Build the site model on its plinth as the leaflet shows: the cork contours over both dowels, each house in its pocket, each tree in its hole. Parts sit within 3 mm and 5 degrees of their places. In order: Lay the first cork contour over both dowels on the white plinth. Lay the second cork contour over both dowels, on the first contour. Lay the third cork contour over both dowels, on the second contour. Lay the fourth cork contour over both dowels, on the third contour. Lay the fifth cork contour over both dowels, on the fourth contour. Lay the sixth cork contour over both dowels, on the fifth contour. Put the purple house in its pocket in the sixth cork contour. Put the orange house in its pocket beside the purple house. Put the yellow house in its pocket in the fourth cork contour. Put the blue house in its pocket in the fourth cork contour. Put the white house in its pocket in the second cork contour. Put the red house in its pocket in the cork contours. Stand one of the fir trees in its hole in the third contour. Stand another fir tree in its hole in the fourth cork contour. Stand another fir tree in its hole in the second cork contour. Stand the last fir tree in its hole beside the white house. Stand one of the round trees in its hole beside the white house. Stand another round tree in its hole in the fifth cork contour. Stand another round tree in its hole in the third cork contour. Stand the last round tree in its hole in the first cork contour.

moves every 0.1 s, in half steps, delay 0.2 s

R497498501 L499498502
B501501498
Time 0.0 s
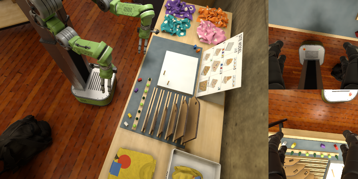C564 R469699363500600500518500598126t518426647i518574647m482574647r482426647e413664408 L521712443500600500482500402126t518574647i518426647m482426647r482574647e459664487

B502503491
R499498504 L497500503 B505507482
B507510472
B510514463
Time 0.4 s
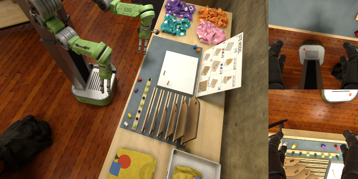C564 R467699362500600500520500598126t518426647i518574647m482574647r482426647e412664409 L521712441500600500480500402126t518574647i518426647m482426647r482574647e460664486

B513517454
B515520446
B517521439
B519523433
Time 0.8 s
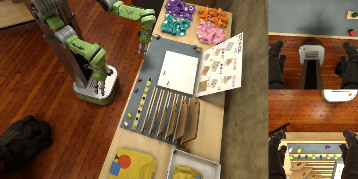C564 R459698359500600500532500595126t518426647i518574647m482574647r482426647e411664412 L522712430500600500468500405126t518574647i518426647m482426647r482574647e468664483

B521525427
B522527422
B523529418
B524529417
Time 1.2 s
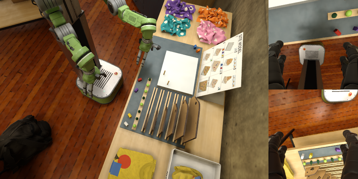C564 R445698355500600500551500586126t518426647i518574647m482574647r482426647e409664418 L522712412500600500449500414126t518574647i518426647m482426647r482574647e479664475

B525530415
B525530414
R500500500 B524530414
B524529416
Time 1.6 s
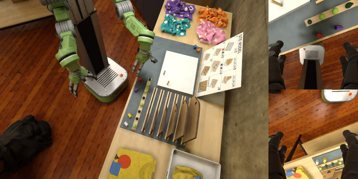C564 R429698356500600500570500571126t518426647i518574647m482574647r482426647e408664424 L517712392500600500430500429126t518574647i518426647m482426647r482574647e491664463

B523528420
B522527423
L499498502 B520525428
B518523434
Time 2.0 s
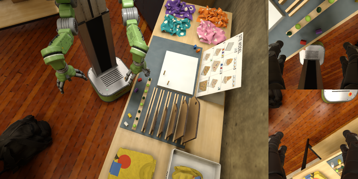C564 R413698359500600500585500553126t518426647i518574647m482574647r482426647e409664431 L507712374500600500415500447126t518574647i518426647m482426647r482574647e498664449

B516521441
B514518448
B512516456
B510513464
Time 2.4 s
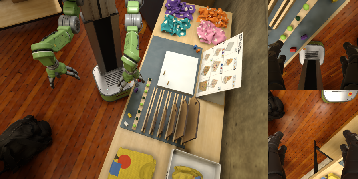C564 R402698364500600500593500537126t518426647i518574647m482574647r482426647e411664436 L497712363500600500407500463126t518574647i518426647m482426647r482574647e501664438

B508510473
B505506483
B502503493
hold
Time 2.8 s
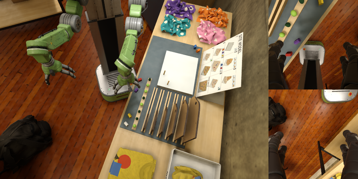C564 R397698367500600500596500529126t518426647i518574647m482574647r482426647e412664438 L492712358500600500404500471126t518574647i518426647m482426647r482574647e503664433

hold
hold
hold
hold
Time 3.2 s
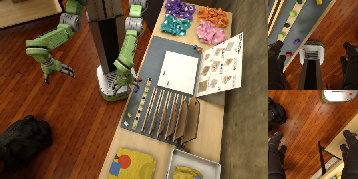C564 R397698367500600500596500529126t518426647i518574647m482574647r482426647e412664438 L492712358500600500404500471126t518574647i518426647m482426647r482574647e503664433

Lt500497499i500501499m500501499r500499499
Lt500498500i500505501m500505501r500495501
Lt500493502i500515504m500515504r500485504
Lt500491503i500515504m500515504r500485504
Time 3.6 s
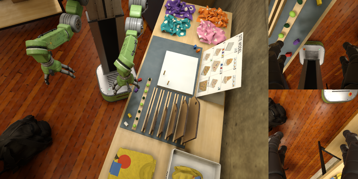C564 R397699367500600500596500529126t518426647i518574647m482574647r482426647e412664438 L492712357500600500404500471126t518572646i518428646m482428646r482572646e503664433

Li500515503m500515503r500485503
Lt500495501i500515503m500515503r500487502
Lt500496500i500515502m500515502r500490501
Lt500496500i500515501m500515501r500492500
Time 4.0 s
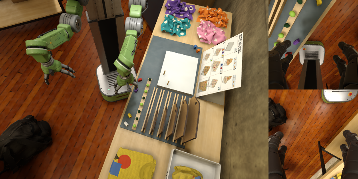C564 R397698367500600500596500529126t518426647i518574647m482574647r482426647e412664438 L492712358500600500404500471101t518563649i518446651m482446651r482554651e503664433

Lt500495499i500515500m500515500r500494499
Lt500494499i500515499m500515499r500495499
Lt500493499i500515499m500515499r500495499
Lt500490499i500515498m500515498r500494499
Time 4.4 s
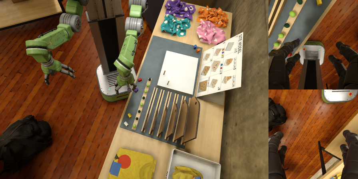C564 R397699367500600500596500529126t518426647i518574647m482574647r482426647e412664438 L492712358500600500404500471076t518556649i518465652m482465652r482545650e503664433

Lt500489498i500514497m500514497
Li500514497m500514497r500495499
L501498504i500514496m500514496r500496498
L502498505t500499500i500514495m500514495r500496498
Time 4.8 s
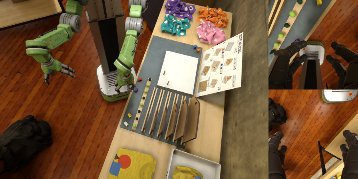C564 R397698367500600500596500529126t518426647i518574647m482574647r482426647e412664438 L492712358500600500404500471046t518544647i518482649m482482649r482539649e503664433

Li500513494m500513494r500496498
Li500513494m500513494r500497499
L501498503i500512493m500512493
Li500510494m500510494
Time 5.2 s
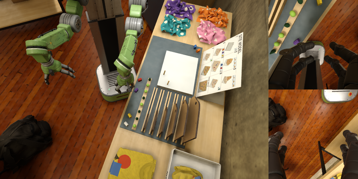C564 R397698367500600500596500529126t518426647i518574647m482574647r482426647e412664438 L492712358500600500404500471028t518543647i518498643m482498643r482534647e503664433

L509498499499500497500i500507495m500507495
L521500495496502494500i500505495m500505495
L546500484490502486500i500504496m500504496
R500498500 L576500472485504476500i500503496m500503496
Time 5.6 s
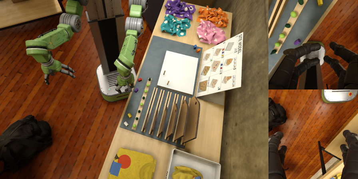C564 R397699367500600500596500529126t518426647i518574647m482574647r482426647e412664438 L494712357502600499404502471018t518543647i518509636m482509636r482533647e503664433

R499498496 L604494463483506464500i500503496m500503496
R500498494 L625488457479508457500i500502496m500502496
R500498489 L635478454477510452500i500502496m500502496
R498498487 L638468457478512448500i500502496m500502496
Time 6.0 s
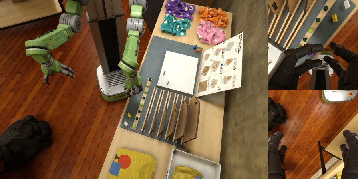C564 R397698366500600500596500529126t518426647i518574647m482574647r482426647e412663437 L514711349524596487406520474014t518543647i518513631m482513631r482533647e505666433

R495498483 L637456461481514447500i500502496m500502496
R491498482 L635446465482514443500i500501496m500501496
R486498480500502500500 L632436468485514442500i500501496m500501496
R481498481500506500500 L626426472488516438500t500499500i500501496m500501496
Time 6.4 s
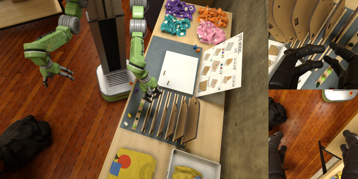C564 R396698362500600500596500529126t518426647i518574647m482574647r482426647e411663433 L543702340554579471416549477012t518543647i518515625m482515625r482533647e509668433

R477498481499508502500 L619416474491516435500t500498500i500501497m500501497
R472498484499508502500 L610412477494518434500t500496499
R466498488497508501500 L598406481496520433500t500496498
R460498494498510499500 L586406486501520432500t500496498
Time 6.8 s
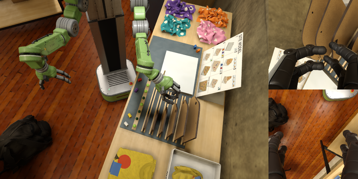C564 R391699358500600501597500525126t518426647i518574647m482574647r482426647e409663428 L568685333578547459442579481009t518541646i518516621m482516621r482533647e513670434

R456498504500512500500 L570406487504520434500t500497498
R456498510499512502500 L556410486506520434500t500497498
R456498516499514502500 L541416485511522434500t500497498
R455498520500514500500 L529424485514522435500t500497498
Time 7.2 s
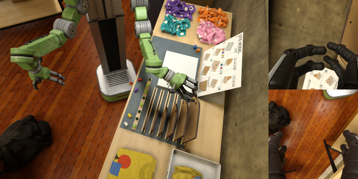C564 R382699357500600500599500517126t518426647i518574647m482574647r482426647e406663426 L583666329585511448481598489004t518536644i518516621m482516621r482533647e517673436

R452498521500514500500 L518434485518522436500t500497498
R452498523499516502500 L510446484522520438500
R451498525499516502500 L501460485526520439500
R452498528500516500500 L495472485529520440500
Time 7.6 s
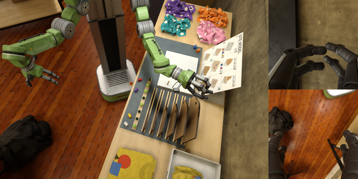C564 R372698361500600500600500506126t518426647i518574647m482574647r482426647e403663427 L587651325574482436525597502000t518532641i518516621m482516621r482533647e521675439

R453498530500516500500 L491488484533520444500
R455498531499516502500 L488502485534520444500
R455498531499514502500 L488518487538520448500
R457498532502514501500 L489534490541520451500
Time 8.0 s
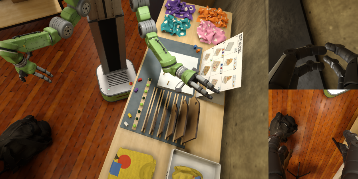C564 R362698367500600499600500495126t518426647i518574647m482574647r482426647e400663428 L585648320555471421563576515000t518532641i518516621m482516621r482533647e524677442

R460498530502514501500 L490546492543518451500
R464500530500514500500 L492558497544518452500
R467500529500514500500 L498572506548518455500
R469498529500512500500 L504584514551516458500
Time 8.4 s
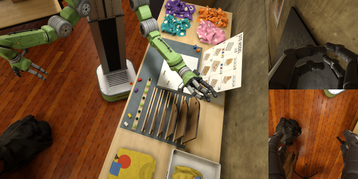C564 R354698373500600500599500485126t518426647i518574647m482574647r482426647e398663430 L582657318535481408587543524000t518532641i518516621m482516621r482533647e527677445

R472498526499510502500 L509594522554514462500
R477498524499508502500 L515600531555514464500
R480498521502508501500 L523606542556514467500
R485498518502506501500 L530612553558512467500
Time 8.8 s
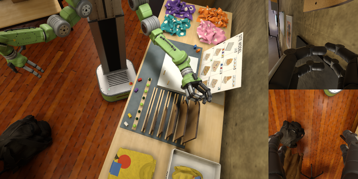C564 R348698378500600499597500477126t518426647i518574647m482574647r482426647e396663431 L583677321523509403597507524000t518532641i518516621m482516621r482533647e529676448

R489498513500506500500 L532606560557510471500
R492500510 L531596564553508476500
L526572558542506483500
R499498504 L519548543527504490500
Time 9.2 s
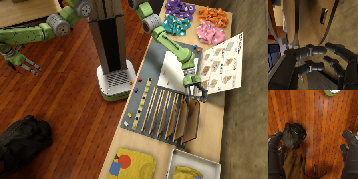C564 R345698380500600500596500473126t518426647i518574647m482574647r482426647e396663432 L589700333521541411597479513000t518532641i518516621m482516621r482533647e531675451

L511524523515502495500
L503510510
R499500502
hold
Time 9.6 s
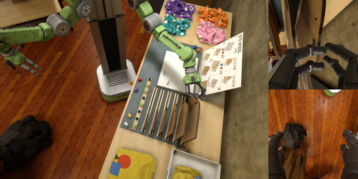C564 R345698381500600500596500473126t518426647i518574647m482574647r482426647e395663432 L592708339522552417596473508000t518532641i518516621m482516621r482533647e531675452

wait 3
R501498504
L499498502
R501498504
hold
hold
L497512497
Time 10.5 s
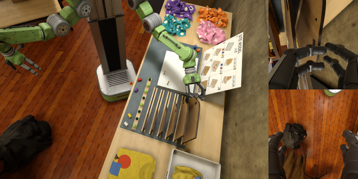C564 R345698381500600500596500473126t518426647i518574647m482574647r482426647e396663432 L592708339522552417596473508000t518532641i518516621m482516621r482533647e531675452

L494526492502500501500
L495530485
L494522481
L495518479
L494516481
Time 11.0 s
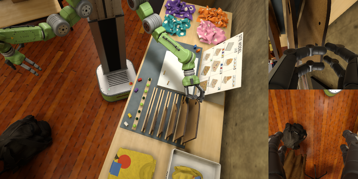C564 R345698381500600500596500473126t518426647i518574647m482574647r482426647e396663432 L591712336522552418596473508000t518532641i518516621m482516621r482533647e532676450

L495510485
L494510492t500498498
L499504496i500499501
hold
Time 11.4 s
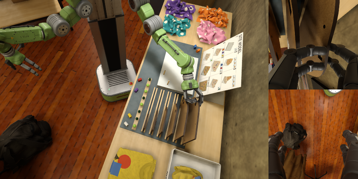C564 R345698381500600500596500473126t518426647i518574647m482574647r482426647e396663432 L590715332522552418596473508001t518533641i518516621m482516621r482533647e533675447

hold
Lm500500501
Lt500494500r500491500
Lt500484499r500492501
L499500502499500502500r500488498
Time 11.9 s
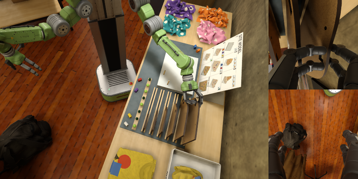C564 R345698381500600500596500473126t518426647i518574647m482574647r482426647e396663432 L590716332522552418596473508001t518533640i518516621m482516621r482533647e533675447

Li500501500r500486497
Li500503498m500503499
L497502501i500505497m500505498
Li500507495m500507496r500489497
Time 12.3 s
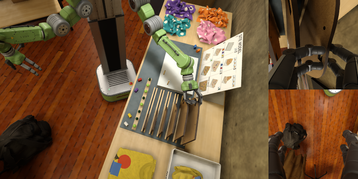C564 R345698381500600500596500473126t518426647i518574647m482574647r482426647e396663432 L590715332522552417596473508000t518529642i518514622m482514622r482526647e533675447

Lm500507497
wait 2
Lt500510498i500502498m500502498r500508500
Lt500509497i500502497m500502497r500510500
Lt500509497m500502496r500510499
Lt500503499i500499500m500500499r500504500
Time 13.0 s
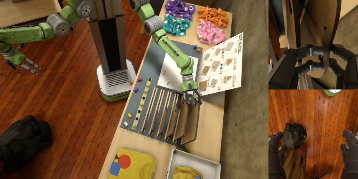C564 R345698381500600500596500473126t518426647i518574647m482574647r482426647e396663432 L589716332522552418596473508003t518536641i518517620m482517620r482533648e533676447

Lt500498501i500499501m500499501r500498500
Lm500499502r500496500
hold
Lt500499501i500500501
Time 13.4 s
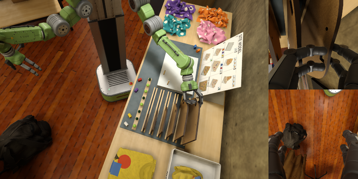C564 R345698381500600500596500473126t518426647i518574647m482574647r482426647e396663432 L590716332521552418596473508005t518537641i518516620m482517620r482535647e533675447

Lt500499501
hold
hold
hold
hold
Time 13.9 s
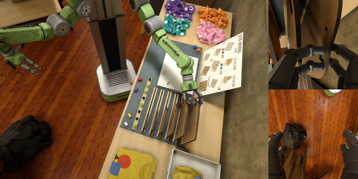C564 R345698381500600500596500473126t518426647i518574647m482574647r482426647e396663432 L590716332521552417596473508003t518536642i518516621m482517621r482534647e533675447

hold
L499498497
L496498494
L494498492498500499500
L496500494
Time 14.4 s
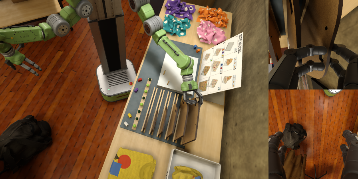C564 R345698381500600500596500473126t518426647i518574647m482574647r482426647e396663432 L589716331521552417596473508003t518536642i518516621m482517621r482534647e533675446

L497498497
hold
L499498502
hold
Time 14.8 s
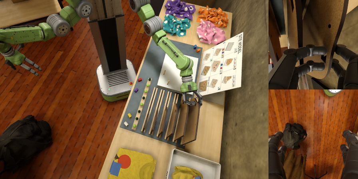C564 R345698381500600500596500473126t518426647i518574647m482574647r482426647e396663432 L589716330521552417596473508003t518536642i518516621m482517621r482534647e533675446

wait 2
Lt500489498r500491500
Lt500482499r500487498
Lt500481498r500487498
Lt500479495r500486496
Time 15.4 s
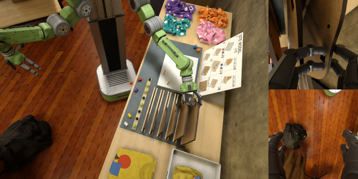C564 R345698381500600500596500473126t518426647i518574647m482574647r482426647e396663432 L589716330522552417596473508000t518531642i518516621m482515621r482529647e533675446

L499500502500500500500t500479495i500502498m500503499
L497502501t500479495i500504497m500505498r500487496
Lt500479495i500507496m500507498
hold
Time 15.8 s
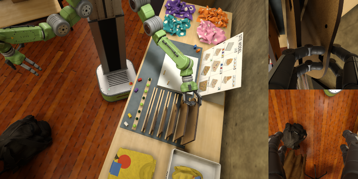C564 R345698381500600500596500473126t518426647i518574647m482574647r482426647e396663432 L589715330522551417596472508000t518526645i518513622m482513622r482526647e533675446

Lt500479495m500506499
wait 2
L497498501
L497492501
L497480501499500502500
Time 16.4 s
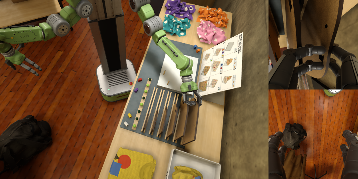C564 R345698381500600500596500473126t518426647i518574647m482574647r482426647e396663432 L589715330523551417595471509000t518526648i518514623m482514623r482527647e532675446

L499464504500498500500
L500446511499492497500
L508436520498486495500
R499498504 L523434538498482499500
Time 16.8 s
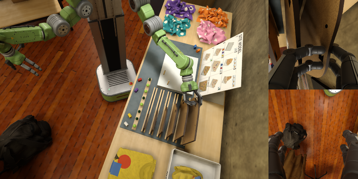C564 R345698381500600500596500473126t518426647i518574647m482574647r482426647e396663432 L589711330524551418595471510000t519525648i518514623m482514624r482527647e531674447

L541436557501484509500i500503498m500502497
L560448576507490524500i500504498m500503495
L574464590511496536500i500506497m500504494
L582476597513500543500i500507498m500507492
